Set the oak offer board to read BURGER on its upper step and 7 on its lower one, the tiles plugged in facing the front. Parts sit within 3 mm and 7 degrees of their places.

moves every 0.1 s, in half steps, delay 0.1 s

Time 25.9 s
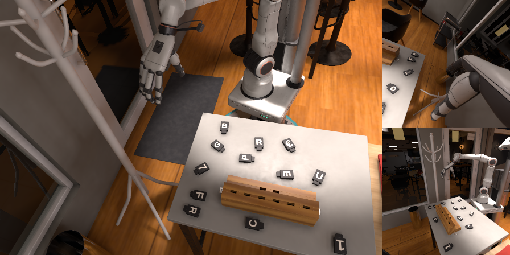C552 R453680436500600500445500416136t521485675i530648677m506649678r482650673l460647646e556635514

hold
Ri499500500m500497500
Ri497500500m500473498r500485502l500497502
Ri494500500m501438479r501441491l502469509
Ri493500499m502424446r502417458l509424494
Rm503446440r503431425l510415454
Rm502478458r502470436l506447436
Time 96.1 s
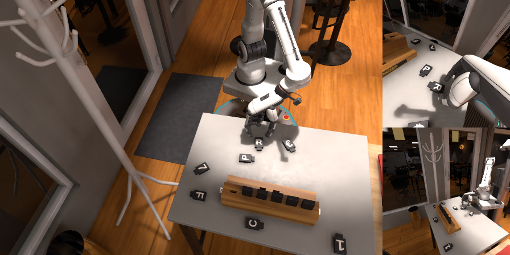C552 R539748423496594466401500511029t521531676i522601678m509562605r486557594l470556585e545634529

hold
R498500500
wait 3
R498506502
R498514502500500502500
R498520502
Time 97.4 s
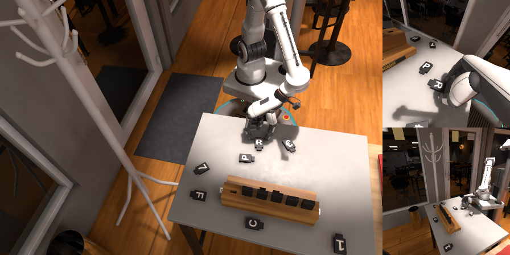C552 R539754423496594466401499511024t521534676i522597678m509561605r486557594l470556585e546635525

Rt501512498i501488498m500500496r500500496l500500496
R498502500t500514497i501487497m500499495l501500496
Rt501517496i502484496m500500495r500500496l501501496
R498498502t501520494i502481494m500500495r500500496l501501496
R498492502t502521494i503480494m500500496r500500496
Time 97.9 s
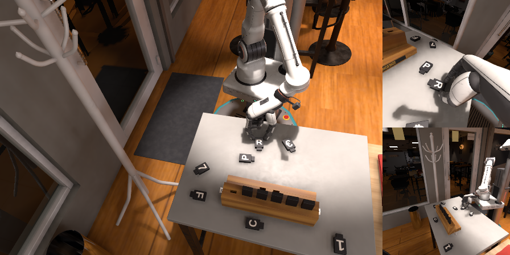C552 R539754423496594466401500511016t522540675i522591677m509561599r486557589l470557580e546635525

R498484500t501518496i502483496m500500496r500501496l500501497
R498476500t501510498i502490498m500500496r500501496l500501497
R498472502t500507499i501493499m500500496r500501496l500501497
R498470502m500500496r500501496l500501497
R500474502m500501497l500501497
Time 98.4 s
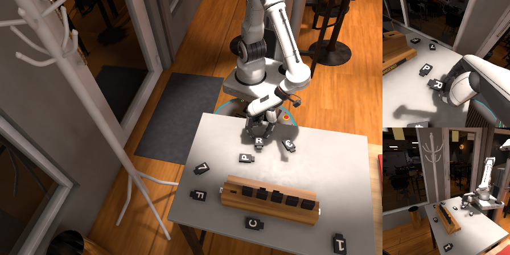C552 R539749423496594466401499511016t522539676i522592677m509561593r486558583l470558575e545634529

R500486502t501510498i501490497m500502498r499502498l500501498
hold
Ri501490498m500502499r499502499
R498498500
hold
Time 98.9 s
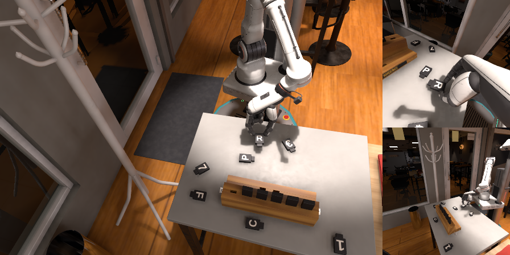C552 R539746423496594466401499511017t522539676i522592678m509564589r486560580l469559572e545634530

R496496498500506496500
R492494494498512492500
R486492486494518484500
R481486480489526476500t501512498i501488497r500501499
R475478471485538468500t501511498i501489497
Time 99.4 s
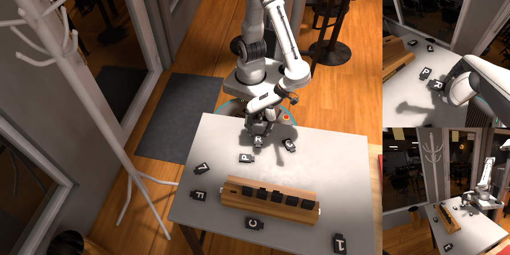C552 R537745420500593463403509522017t522540676i522592678m509564589r486560580l469559572e544634529

R471474463483546460500t501513497i502486496
R469472457481552455500t502516496i503484495
R467470457479554453500t502518495i503482495
R467470455479554451500t502521494i503480494
R467470455479554449500t502524493i503478493
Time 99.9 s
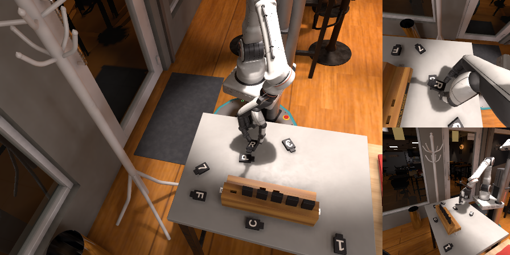C552 R530737408514581444435550557017t522540676i522591677m509564589r486561579l469559572e543635525

R467470455479554447500
R467470455479554447500
R467468455479552447500
R467466453479552447500
R467466451476552445500
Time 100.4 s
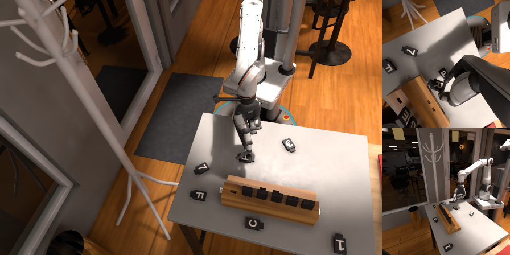C552 R522729394515563423495578563016t522540676i521591677m509564589r486561579l469559572e540635521

R469468451476550443500
R469472451478548443500
R471474451480548443500
R471478453480546441500
R473480453478544439500
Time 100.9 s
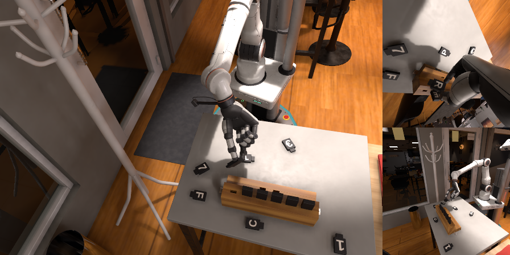C552 R512719377498541409568567529016t522540676i521591677m509564589r486561579l469559572e533637515

R477484453480542437500
R481490451480542435500
R489500452484538438500
R497510456488534444500
R505514464493530454500
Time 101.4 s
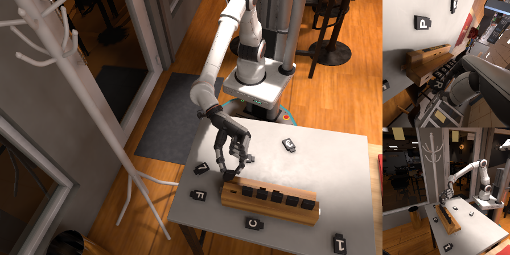C552 R505716363482534408598516487016t522540676i521591677m509564589r486561579l469559572e527640506

R509518476495522464500
R510514486495514474500
R508510494498508486500
hold
Rt501520495i503480494
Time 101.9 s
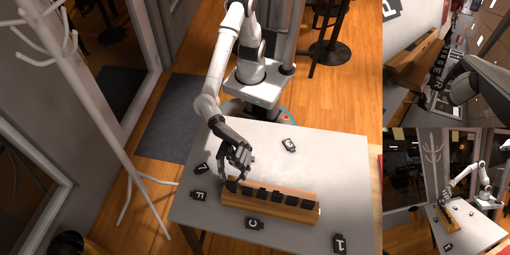C552 R505719357477537410595490471016t522540676i521591677m509564589r486561579l469559572e526642503

R502500504t500512497i502487497m500500499
Rt500509498i502491498
hold
R502500504500498498500
R504502504500496498500m500500501
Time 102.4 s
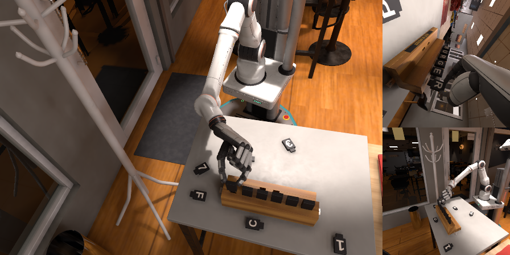C552 R506720357477537410595490472017t521540676i522592678m510564588r486561579l469559572e526642503

R502506502
R500506502
R500506502
R500506504
R500506504
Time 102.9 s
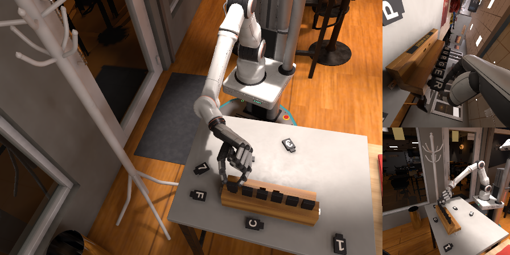C552 R506722357479537410596490473017t521540676i522592678m510564589r486561579l469559572e526643501

R500506504
R498508502500500498500t502511498i501489497
R498510502t503513497i502486496
R498512502500500498500t503516496i502484495
R498512502500500498500t504518495i503481494
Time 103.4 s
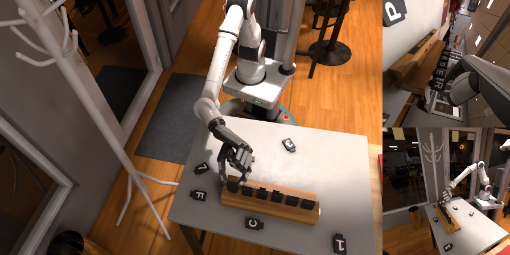C552 R506723357479537409596489473017t520540676i522592678m510564589r486561579l469559572e525643501

R498510502500500498500t504521494i503479494
Rt505523494i504477493
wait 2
R500504502500500500500t502511497i502488497
R502500502t500499500i499500500
R502496502i500501500
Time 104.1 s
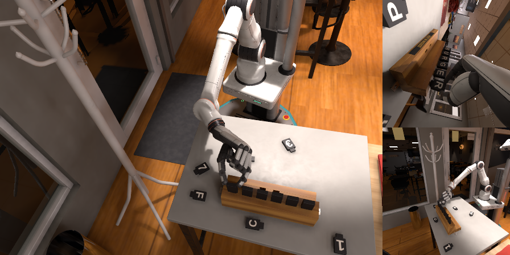C552 R506724357480536409595487473018t520539676i521592678m510564589r486561579l469559572e525643500

R500492502500500500500t500499500i500502500
R498484502t500499500i500502500
R496476504t500498500i500502500
R486476508502500506500t500496500i500503500
R476478513504500512500i500503500m500499505r500499502l501498503
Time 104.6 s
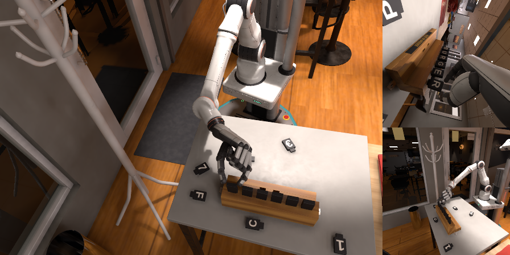C552 R505721357479536409596488473022t520537676i521595678m510564589r486561579l469559572e525643501

R470486515504502516500t501498500i500503500m500498510r500499505l500498505
R468496515504502516500t501499500m499497511r500496507l501497508
R480506511m499499509r500498508l501498507
R494510506502500504500m500499505r500500506l500500504
R504512504m500500503r500500506l500500502
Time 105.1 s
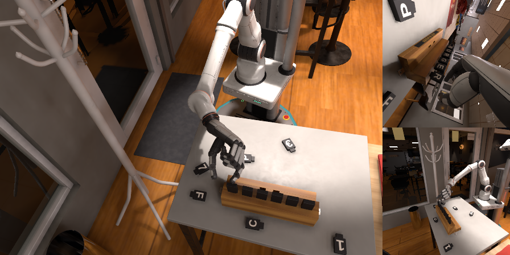C552 R498720360475537411596500473025t521534676i522599678m509561603r486558589l469556581e525642504

R506510502m500501503r500500503l501500503
R506514502r500500503l501500502
R506518504r500500501l501500502
R506520504
R506518502
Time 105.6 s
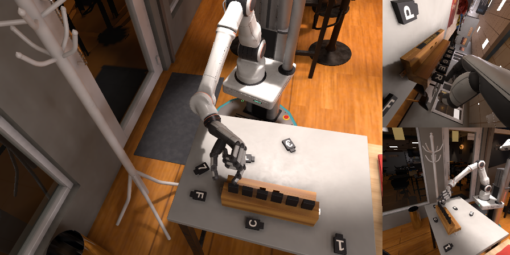C552 R500722360475537410596499473026t521534676i520601678m509562605r486558593l470556584e525642504

R504514502
Ri502497500
hold
Ri502497501
Rt500497500i502500501
R500504502502500500500
R502494502500500500500i503501500
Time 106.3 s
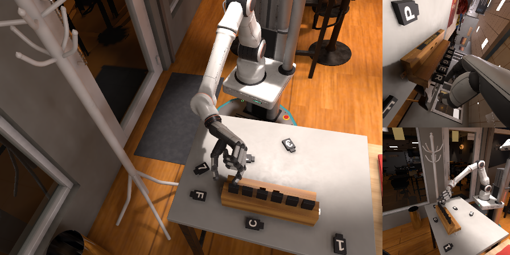C552 R500722360475536410596498472028t521532676i521600678m509562605r486557593l470556584e525642504

R502486502
R502478502500498502500i501501500
R498474508502490510500i499501500
R494480518507480520500
R487486526511468532500
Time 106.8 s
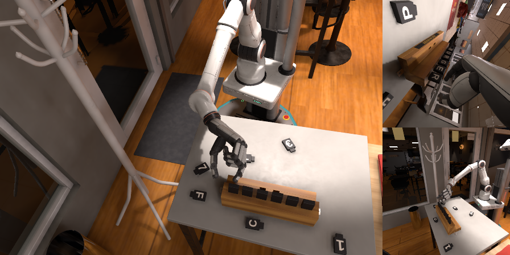C552 R500718361478536409597504478029t521531676i523601678m509562605r486557593l470556584e526641505

R481496533515462542500
R477510537521458547500i499500499
R477518537525458551500
R475524537529458553500
R477526537534458555500i500501500
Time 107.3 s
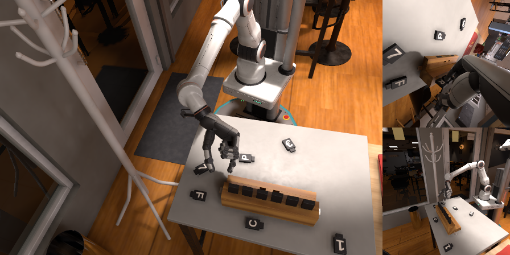C552 R496722371496548412584549523029t521531676i522601678m509562605r486557593l470556584e523642503

R475528537536458557500
R475528537536458557500
R475528535540458557500
R477528533542458557500
R481528531542460555500
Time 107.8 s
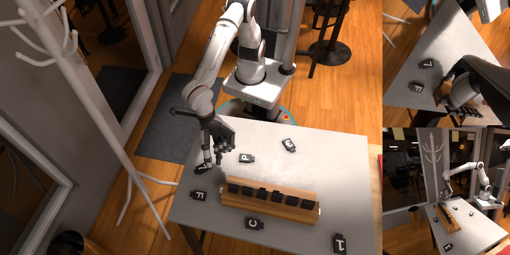C552 R489731382497573432532566568030t521531676i522602678m509562605r486557593l470556584e525645496

R483528528544460555500
R485528526546462555500
R487530522545464553500
R488534518543466551500
R492538516543468547500
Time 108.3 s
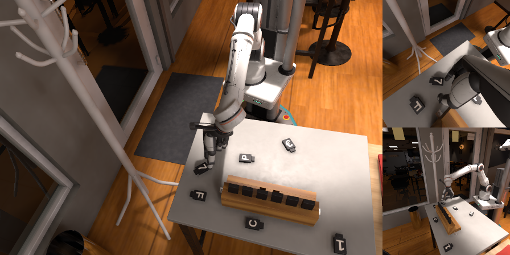C552 R483741390477589460474534590030t521531676i522602678m509562605r486557593l470556584e532651485

R496538512537474539500
R500534508531478531500
R500524506523486521500
R500516506514492514500
R500508504506496506500
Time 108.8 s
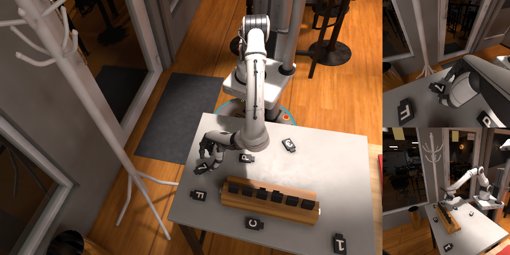C552 R482748392460589477452502588030t521531676i522602678m509562605r486557593l470556584e537657477

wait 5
R500498504
hold
hold
R498504502502500502500
R498510502
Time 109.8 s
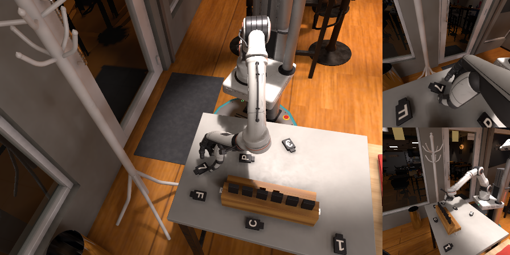C552 R482749393459588477452500588030t521531676i522602678m509562605r486557593l470556584e537657476

R498516502
R500516502500500500500t500502500i499499500
R500516504t500505500i499497500
R500510502
R498504502t500504500i500496500
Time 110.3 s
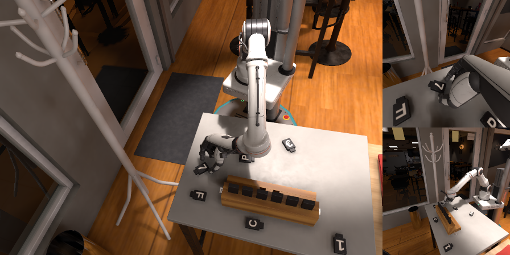C552 R482754393459588478452499588026t521534676i521600678m509562605r486557593l470556584e537659474

Rt500499500i500500501
Rt501504499i501495499m500500499r500500499l500500499
Rt501512498i501488498m500499495r500500496l500500496
Rt501519496i502481495r500500496l501500496
Rt501520495i502480495m500500495r500500496l501501496
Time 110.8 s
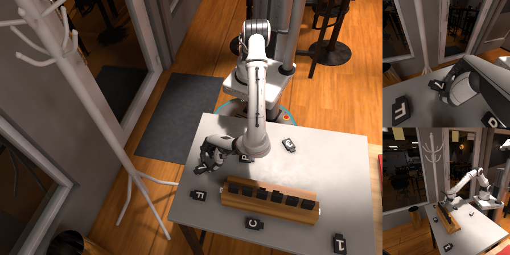C552 R482754393459588478452499588015t522541676i522593677m509561601r486557590l470556581e537659474

Rt502520494i503481494m500500495r500500496l501501496
Rt502522494i503479494r500500496
R500490502m500500496r500501496l500501497
R500482502m500500496r500501496l500501497
R500474504m500500496r499501496l500501497
